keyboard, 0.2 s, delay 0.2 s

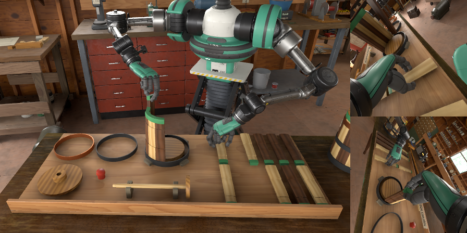R -97 456 905, 3 97 -24, 85 -15 -51, 10, tips 15 37 125, 21 62 127, 4 61 128, -10 40 66, -21 39 60. L 178 647 857, 0 100 0, 100 0 -3, 40, tips 15 -20 124, 24 -74 125, 6 -74 125, -10 -40 66, -21 -39 60. Base. Camera 1440, 0 52 86, 100 1 0

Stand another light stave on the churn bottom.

R> a3 f4 s1 q1 x10 L> x1
